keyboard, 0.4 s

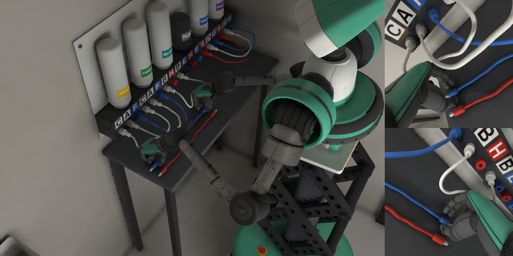R 7 1211 1248, 4 99 10, -84 -2 55, 23, tips 15 28 124, 24 66 125, 7 65 125, -10 40 66, -21 40 59. L -175 1212 973, -6 99 -8, 84 1 -54, 23, tips 15 -28 124, 24 -66 126, 6 -66 126, -10 -40 66, -21 -39 60. Base. Camera 1241, -2 73 68, 100 3 0

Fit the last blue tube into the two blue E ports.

R> f12 L> f13 x1 middle -1 -1 0
